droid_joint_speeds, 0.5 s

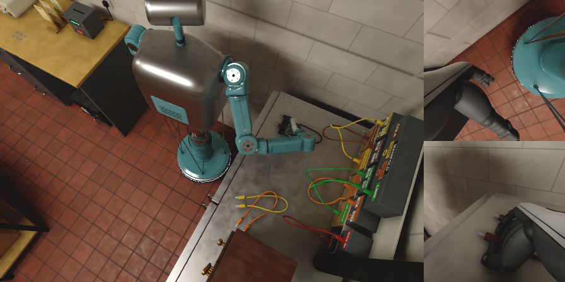R joints -43 21 68 91 100 -98 -43, 70 -486 1061, -2 64 -77, 100 3 0, 10, tips 17 30 101, 18 66 103, 6 43 74. L joints 5 7 -33 26 17 -40 26, 93 230 657, -75 -4 -66, -65 -16 75, 96, tips 15 12 123, 21 -106 124, 4 -106 125. Torso joints 524. Base. Camera -591 -467 2282, 33 21 -92, 43 -90 -5

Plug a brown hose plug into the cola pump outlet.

[0.02, 0.01, -0.02, -0.01, -0.02, 0.02, 0.00, 1.00, 0.004, 0.040, -0.005, 0.008, -0.034, -0.010, 0.000, 0.000, -0.009, 0.00, 0.00, 0.00, 0.00, 0.00, 0.00, 0.00, 0.00, 0.000, 0.000, 0.000, 0.000, 0.000, 0.000, 0.000, 0.000, 0.000, 0.000, 0.000, 0.000, 0.000]
